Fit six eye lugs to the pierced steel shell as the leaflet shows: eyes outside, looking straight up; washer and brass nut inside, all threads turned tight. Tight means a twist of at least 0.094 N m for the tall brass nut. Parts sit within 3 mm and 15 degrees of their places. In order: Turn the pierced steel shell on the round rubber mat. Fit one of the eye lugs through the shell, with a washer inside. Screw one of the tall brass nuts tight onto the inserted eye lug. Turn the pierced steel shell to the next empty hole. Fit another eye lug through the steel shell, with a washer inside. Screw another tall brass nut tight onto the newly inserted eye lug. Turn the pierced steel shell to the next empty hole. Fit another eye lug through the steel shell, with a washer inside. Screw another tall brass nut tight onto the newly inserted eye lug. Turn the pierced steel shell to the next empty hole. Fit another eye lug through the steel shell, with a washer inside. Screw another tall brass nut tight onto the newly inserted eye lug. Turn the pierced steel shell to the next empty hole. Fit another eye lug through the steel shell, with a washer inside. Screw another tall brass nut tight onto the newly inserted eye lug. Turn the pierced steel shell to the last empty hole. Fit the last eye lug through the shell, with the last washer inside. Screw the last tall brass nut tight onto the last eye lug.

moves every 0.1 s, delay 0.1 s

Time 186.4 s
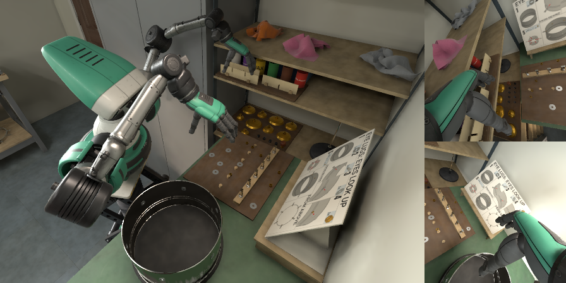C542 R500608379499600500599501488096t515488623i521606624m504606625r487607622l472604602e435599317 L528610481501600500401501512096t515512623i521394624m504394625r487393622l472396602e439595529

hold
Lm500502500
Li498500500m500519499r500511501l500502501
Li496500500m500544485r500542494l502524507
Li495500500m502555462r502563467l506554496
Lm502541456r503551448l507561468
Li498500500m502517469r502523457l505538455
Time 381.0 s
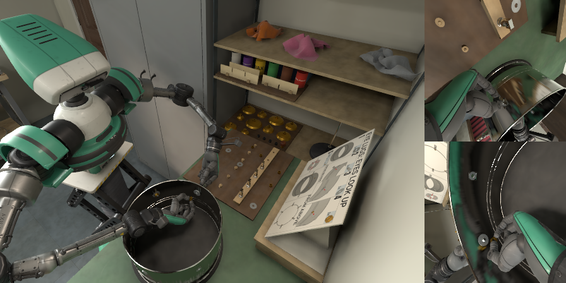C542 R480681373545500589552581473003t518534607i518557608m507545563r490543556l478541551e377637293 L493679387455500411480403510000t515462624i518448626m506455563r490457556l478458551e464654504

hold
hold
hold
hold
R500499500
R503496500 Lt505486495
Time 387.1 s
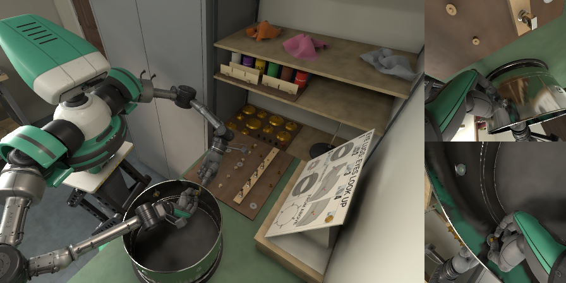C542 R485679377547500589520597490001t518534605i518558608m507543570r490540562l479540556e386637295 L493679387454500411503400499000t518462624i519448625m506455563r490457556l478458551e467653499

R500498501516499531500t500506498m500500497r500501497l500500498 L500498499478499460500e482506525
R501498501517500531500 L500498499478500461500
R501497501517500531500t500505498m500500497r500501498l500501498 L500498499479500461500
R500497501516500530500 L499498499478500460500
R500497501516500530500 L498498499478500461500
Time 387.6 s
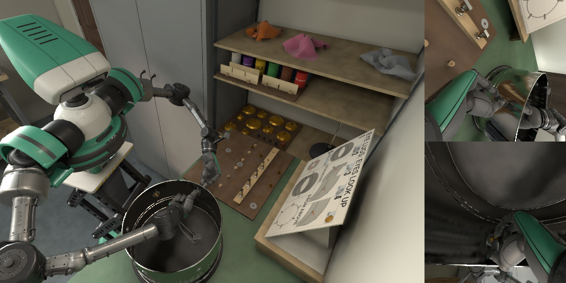C542 R485679377546500589465592518000t518536605i519559609m507543566r490541558l479540553e394639298 L494679387454500411438428532000t518462624i519448626m506455563r490457556l478458551e457658511

R500498501515500528500i501490494m500501498r500501499l500501499 L498498499479499464500
R501498501513500525500e517505509 L499499499482499468500
R501498501511500520500 L500500499485499474500
R501498501508500515500m500501499r499501499 L500500499489499481500
R500499502504500508500 L500500500493499490500
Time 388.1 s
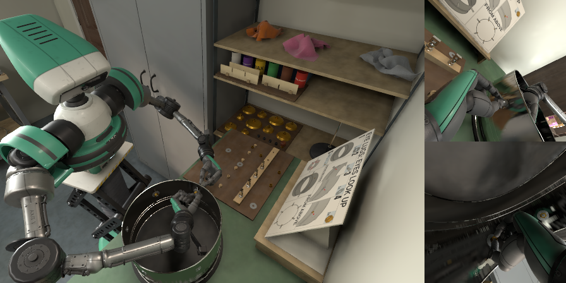C542 R485678377546500589429560537001t518535605i518559609m507544563r490542557l478542551e402642302 L494679386454501411412490545000t519462624i519448625m506455563r490457556l478458551e442678507

L499499500497500497500
hold
hold
R499499501t500504499i501493496 L499499500500500502500
R499499500499499498500t500501500i500497499 L499499500502500504500
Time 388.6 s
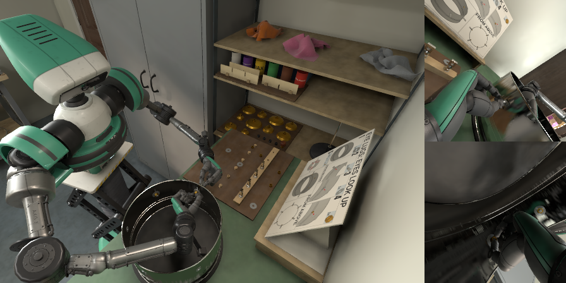C542 R485678377546500589425553539002t518535605i518558609m507545562r490543556l478542551e403642303 L494679386455500411411500545000t519462624i519448625m506455563r490457556l478458551e438683503

R499499500497499495500t500499500i500501500 L499499499505500509500
R500500500495500491500t500498500i500502500 L499500499508500515500
R500500500492501485500t500497500i500503500 L498500499512501524500
R500501499489500480500t500497500i500503500 L498501499517501532500
R500500499487500477500t500495501i499506500m500499502r500499501l500499501 L498501500520501537500
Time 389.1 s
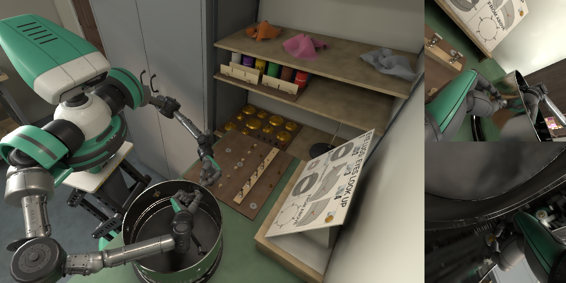C542 R485678378546499589433565535004t518533605i518560609m507545562r490543556l478542551e401642301 L494679386455500411414476544000t518462624i519448625m506455563r490457556l478458551e446673509

R499501499487500476500t500497500i499506499m500499506r500499504l500500503e486491492 L499501501522500540500
R499501500487500475500t499498501m500500507l501498505 L499501501524500543500
R499501500486500474500i500500499m500500506r500499507l500499503 L499500500525500544500e525477483
R499500501486500473500m500500506l501498504 L499500500525500545500
R499500500485500473500i500498500m500499505r500499505l501499504 L500499501524500545500
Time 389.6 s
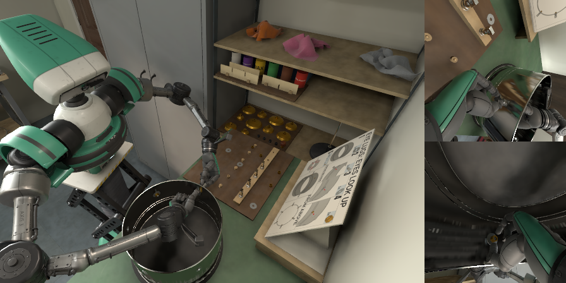C542 R485678377546500589469593517011t517529606i517567608m507544569r490541561l478540555e394638298 L493679386455500411457412522000t518462624i519448625m506455563r490457556l478458551e461654509

R500501500485500474500r500500502l501499503 L499499501524501546500
R500501500486500473500r500500501 L499499500524501546500
R500501500486500473500l500500501 L499498499524501546500
R500501499486501473500e490494497 L499498499523501545500e514497457
R500500500487501475500 L499498499522500542500
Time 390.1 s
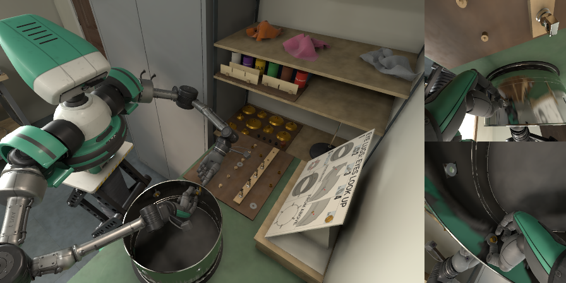C542 R485679378545500589517598491010t517529607i517565608m507543574r490540566l479539559e387637295 L493679387455501411536409481000t518462624i519448625m506455563r490457556l478458551e471651492

R500500500488500477500 L500499499520500539500
R499500501490500482500 L500499499515500531500
R499500500493500488500 L500499499510500522500
R500499500496500493500 L499500500505500512500
R500500500 L499500500
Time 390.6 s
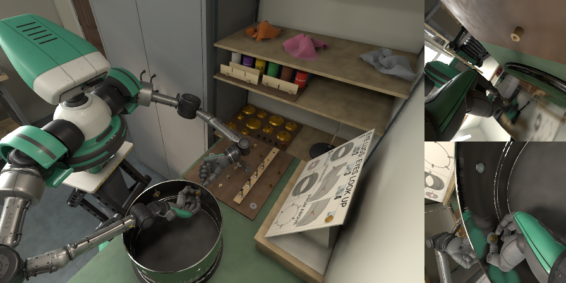C542 R485679378545500589551582474010t517529607i518565608m507543574r490540566l478539560e384638295 L493679387455501411580455459000t518462624i519448625m506455563r490457556l478458551e474651474

L500500500500500501500
hold
hold
hold
hold
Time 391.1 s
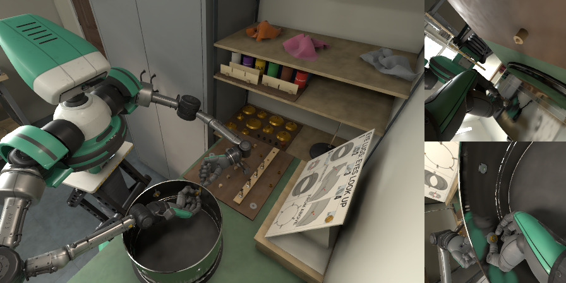C542 R485679378545500589553581473010t517529607i518565608m507543574r490540566l478539560e383638295 L493679387455500411581460458000t518462624i519448625m506455563r490457556l478458551e473652473

hold
hold
R501500500501500501500t500505500i500495500 L500499500499500499500
R501500499501500502500 L500499500499500498500
R501500499502500503500i501495500 L500500500499500497500
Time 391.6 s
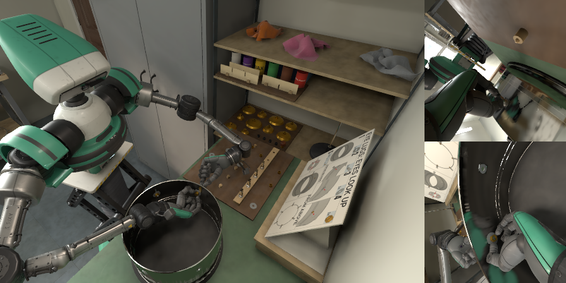C542 R485679378545500589552581474008t517530607i518564608m507543574r490540566l478539560e383638295 L493679387454500411581459459000t518462624i519448625m506455563r490457556l478458551e473652473

R501499500502500503500i501495500 L500500500499500497500
R501499501501500503500i500495500 L500499500498499497500
R500499500501500503500t501498499i500499499 L500499500498499496500
R500499501503500505500t501501498i500497498m500500499r500500499l501500499 L499500500496500492500t501486495i500513495
R500499501504500508500t501505497i501495496m500500497r500500497l501500497 L499500499493500487500
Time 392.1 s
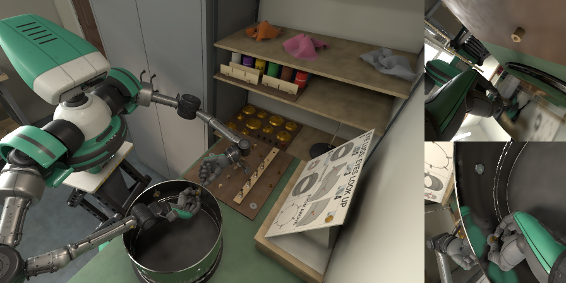C542 R486679377546500589548585476002t517533607i518558608m507543574r490540566l478539560e384637295 L493679387455500411579453460000t519462624i519448625m506455563r490457556l478458551e473652475

R500499500506500512500i501493496 L500500500489500479500e500495520
R499499500508500516500t501506497i502492496m500500497r500500497l501500497 L500499500485500472500
R500499501510500520500m500500497r500500497l501501497 L500499500482500466500
R500498501512500522500m500500497 L500500500480500463500
R501498501513500523500t500506498m500500497r500500497l500500498 L501500499480500462500
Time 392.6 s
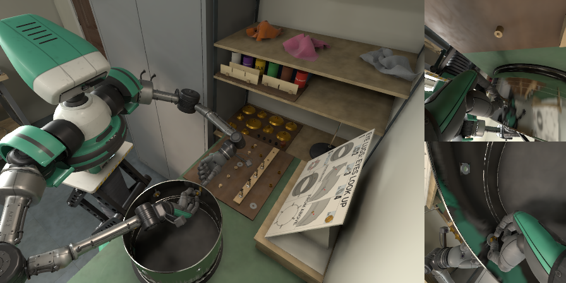C542 R485679377546500589526596486002t518534605i519558608m507544570r490540562l479539556e387635295 L493679387455500411552419474000t518462624i518448626m506455563r490457556l478458551e472650487

R501498501512500523500i501491496m500500497r500501497l500500498 L501500499480500462500
R501498501512500523500e513500504 L500499499479500461500e486501532
R501498501512500523500m500500497r500501498l500501498 L499499499479500461500
R501498501512500523500 L499498499479500462500
R501498501512500523500 L499498499479500462500
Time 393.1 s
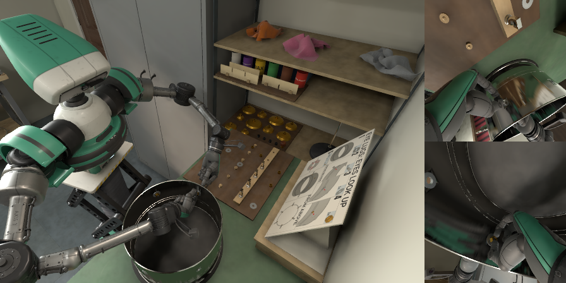C542 R485679377546500589484598508001t518535605i519558608m507544566r490541558l479540552e392636297 L494679387454500411485401507000t518462624i518447626m506455563r490457556l478458551e465652503

R501498501513500523500t501505498m500501498r500501499l500501499 L499499499479499462500
R500498501513500523500 L499498499479499462500t500486495
R500498501512500523500 L499498498479500462500
R501498501511500522500i501491494r499501499l500501500e517503508 L499498498479500462500
R501499501511500521500 L499499498480500465500
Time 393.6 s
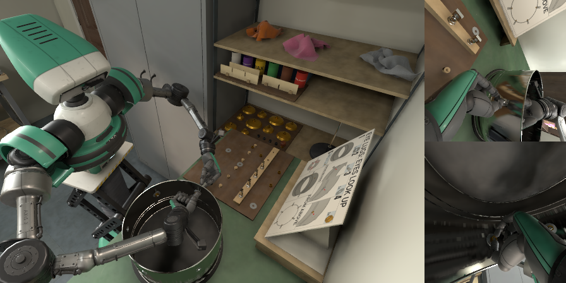C542 R486678377546500589447580528001t518535605i519559609m507545563r490542557l478541551e399639300 L494679387454501411427442537000t518462624i518447626m506455563r490457556l478458551e455660512

R501499501510500519500 L499499499482500469500
R500499501508500515500e508512507 L499499500485499475500
R500499501506500511500 L499500500489499482500
L499500500494500491500
hold
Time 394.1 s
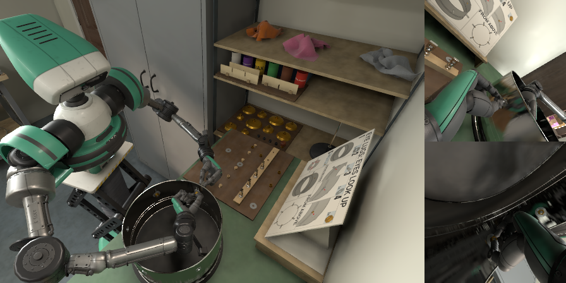C542 R486678377546500589426555539002t518535605i518558608m507545563r489543556l478542551e403642303 L494679386455501411411497545000t517462624i518447626m506455563r490457556l478458551e440680505

hold
Rt500504499i501493496 L499500500500500502500
R499499500499500498500t500501500i500498499 L499500500501500505500
R499499500497500495500t500499500i500501500 L499499500504500509500
R499499500495500491500t500498500 L499499499508501514500
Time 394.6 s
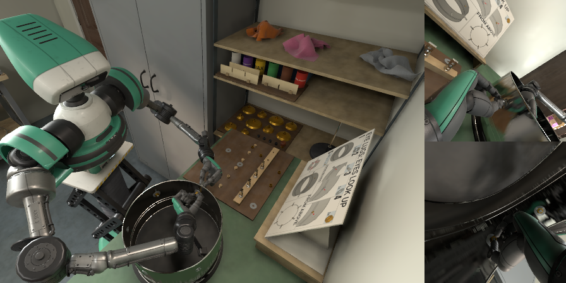C542 R486678377546499589425554539002t519535605i518558608m507545563r489543556l478542551e403643303 L494679386455500411411497545000t517462624i518447626m506455563r490457556l478458551e439681504

R500500500492500486500t500497500i500502500 L498500499513501523500
R500500500489500481500t500497500i500503500 L498501499517501532500
R500500500488500477500t500496500i500504500 L498501500520500538500e538445511
R499500499487500476500t500498500i500504500 L499501500522500541500
R499501499486500475500 L499501501524500542500
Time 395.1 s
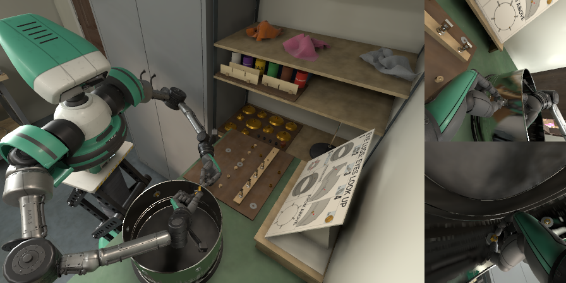C542 R486678378546500589444578529008t519531605i518563608m507545563r489543556l478542551e399641300 L494679386454499411424449539000t516462624i518447626m506455563r490457556l478458551e454661512

R499501500486500474500m500499503r500499502l500499502 L499500501525500544500
R499501500486500473500t499499501i499500500m500499507r501497504l500499503 L499500501525500545500
R499501500485500473500m500498507r500498506l501498505 L499499500524501545500
R500500500485500473500m499500506r500499503l501499503e487494495 L499499500524501546500
R500500500486500473500m499500505r500500502l501498503 L499499500524501546500
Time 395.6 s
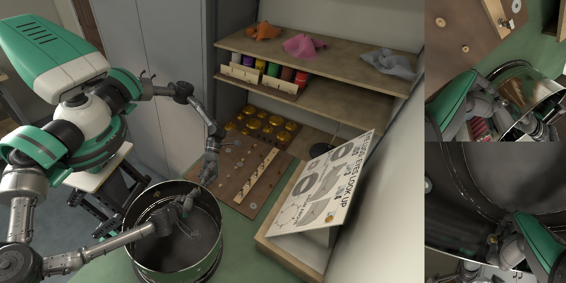C542 R486679377546500589488599507009t518529606i517565608m507543569r490540560l478541554e391639297 L493679387455500410488401506000t516462624i518447626m506455563r490457556l478458551e465651503

R500501500486500473500r500500502l501499503 L500499500524500545500e517494460
R500501500485500474500 L499498499524500545500
R500500500486500475500m500501501r500500502 L499498499522500543500
R500500500488500477500r500500502l500500502 L499499499519501539500
R499500501491500482500r500500502 L500499499515500530500
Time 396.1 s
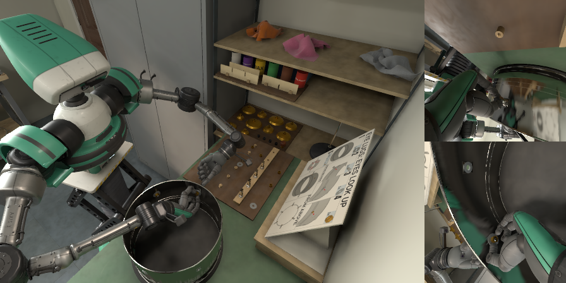C542 R486679378545500589535592482010t518529606i517565608m506543573r490540564l479539558e386637295 L493679387455501411562428468000t516462624i518447626m506455563r490457556l478458551e473649483

R499500500494500487500l500500501 L500499499510500522500
R499500500496501493500r500500501 L499499500505500512500
L499500500502500505500
hold
hold
